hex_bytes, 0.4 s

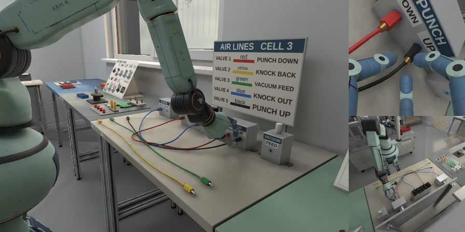R 200 298 754, 64 62 45, 74 -36 -56, 26, tips 0 -23 146, 16 9 146, -19 10 146. Base. Camera 349, 0 28 96, 100 0 0

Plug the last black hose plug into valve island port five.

8D57356718AE85D762D8680080F800800800800800800800800800800
